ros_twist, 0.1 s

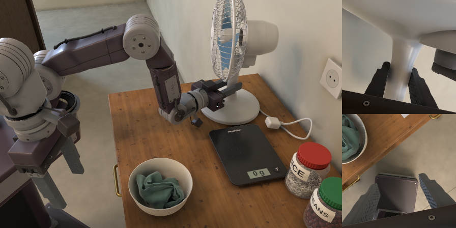R 360 -26 213, 13 5 -99, 35 -94 0, 71. L 441 622 94, 35 94 -4, -94 35 0, 33. Camera 729 -243 711, -40 65 -65, 85 53 0

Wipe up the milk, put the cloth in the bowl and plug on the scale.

right_twist: {linear: {x: 0.000, y: 0.000, z: 0.000}, angular: {x: 0.00, y: 0.00, z: 0.00}}
right_gripper: {position: 0.071}
left_twist: {linear: {x: -0.004, y: 0.003, z: -0.001}, angular: {x: 0.00, y: 0.00, z: 0.00}}
left_gripper: {position: 0.023}
